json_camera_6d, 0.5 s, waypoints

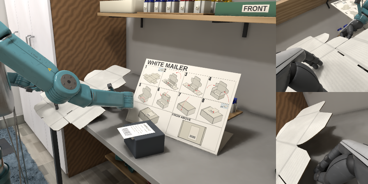R -155 64 1146, -78 32 54, 51 -19 84, 0, tips 14 39 124, 21 48 125, 4 49 125. L -374 48 1176, 49 83 26, -78 55 -28, 95, tips 16 8 124, 21 -102 125, 4 -103 125. Base. Camera 1269, 2 -94 -33
{"right": {"position": [-0.155, 0.064, 1.146], "rotation": [-0.376, -0.926, 0.014, 0.507, -0.193, 0.840], "gripper": 0.000, "thumb": [0.014, 0.039, 0.124], "index": [0.021, 0.048, 0.125], "middle": [0.004, 0.049, 0.125]}, "left": {"position": [-0.374, 0.048, 1.176], "rotation": [0.376, 0.066, -0.924, -0.784, 0.553, -0.280], "gripper": 0.095, "thumb": [0.016, 0.008, 0.124], "index": [0.021, -0.102, 0.125], "middle": [0.004, -0.103, 0.125]}, "base": [0.000, 0.000, 0.000]}

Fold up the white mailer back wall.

{"right": {"position": [-0.200, 0.045, 1.199], "rotation": [-0.351, -0.936, -0.009, 0.504, -0.197, 0.841], "gripper": 0.000, "thumb": [0.015, 0.042, 0.123], "index": [0.021, 0.050, 0.125], "middle": [0.005, 0.049, 0.124]}, "left": {"position": [-0.373, 0.056, 1.181], "rotation": [0.380, 0.071, -0.922, -0.781, 0.558, -0.279], "gripper": 0.094, "thumb": [0.014, 0.007, 0.125], "index": [0.021, -0.101, 0.125], "middle": [0.004, -0.101, 0.126]}, "base": [0.000, 0.000, 0.000]}
